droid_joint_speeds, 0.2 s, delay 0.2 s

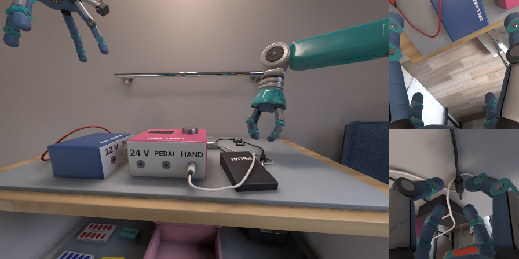R joints 84 72 -73 97 113 -86 -135, 461 -291 71, -17 21 -96, -98 4 18, 37, tips 0 -25 123, 25 0 123, 0 25 123, -25 0 123. L joints 124 50 -90 75 -58 98 -39, 502 162 272, 0 0 -100, 0 -100 0, 126, tips 0 73 123, 73 0 123, 0 -73 123, -73 0 123. Torso joints 316. Base. Camera 169 -23 160, 95 -24 -19, -24 -97 0

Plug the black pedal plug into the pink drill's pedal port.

[0.00, -0.02, 0.00, -0.04, -0.02, -0.02, -0.10, 0.71, 0.000, 0.000, 0.000, 0.000, 0.000, 0.000, 0.000, 0.000, 0.000, 0.000, 0.000, 0.000, 0.00, 0.00, 0.00, -0.01, 0.00, 0.00, 0.00, 0.00, 0.000, 0.000, 0.000, 0.000, 0.000, 0.000, 0.000, 0.000, 0.000, 0.000, 0.000, 0.000, 0.000, 0.000, 0.000, 0.00]
